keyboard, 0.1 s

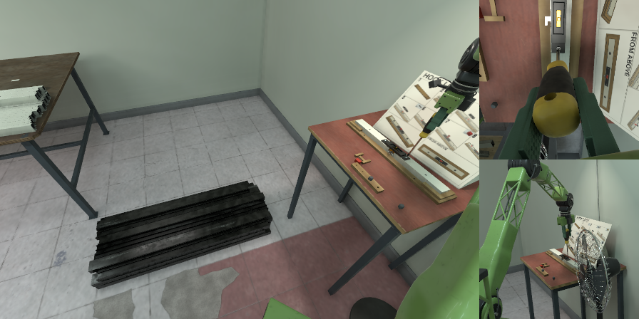R 683 472 631, 0 100 0, 83 1 55, 31. Camera 1519, 0 71 71, 100 0 0

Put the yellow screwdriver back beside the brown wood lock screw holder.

> a1 r3 s1 q2 x31
